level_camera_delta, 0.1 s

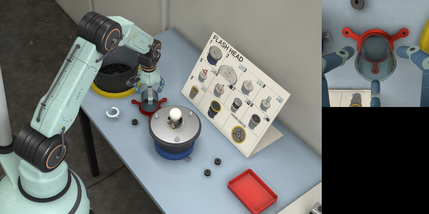R -46 1325 1236, 0 100 -1, -9 1 100, 79, tips 0 -47 147, 41 24 147, -41 24 147. Base. Camera 1408, 0 75 66, 100 0 0

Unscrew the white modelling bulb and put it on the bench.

R501458499500503500501t500500500i500500500m500500500 B500500500
